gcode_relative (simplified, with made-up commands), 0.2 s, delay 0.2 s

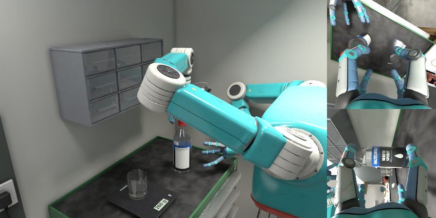R 379 -44 110, 87 50 -1, -34 59 -73, 126, tips 0 -73 123, 73 0 123, 0 73 123, -73 0 124. L 408 98 290, 0 1 -100, -94 35 0, 70, tips 0 42 123, 41 0 123, 0 -42 123, -42 0 123. Camera -39 855 639, 54 -77 -34, -83 -56 -2

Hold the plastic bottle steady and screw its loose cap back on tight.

T1 G91 G1 X1.2 Y2.6 Z-1.2 A-0.1 B0.1 C-0.7 S126.1
T2 G91 G1 X1.3 Y-2.7 Z0.9 A-0.2 B-0.2 C0.0 S70.0
